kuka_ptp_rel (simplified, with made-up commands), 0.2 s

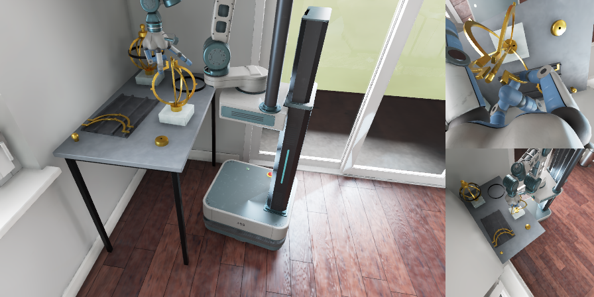R joints -31 9 -16 128 0 68 -13, 422 180 1006, 0 0 -100, 81 59 0, 84, tips 0 -126 136, 12 0 155, 0 -23 99, -12 0 155. Torso joints 568. Base. Camera -201 1130 1457, 26 -74 -62, -94 -34 2

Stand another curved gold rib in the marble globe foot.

SET_index({index_x -8.3, index_y 0.0, index_z -4.6})
SET_ring({ring_x 8.4, ring_y 0.0, ring_z -4.6})
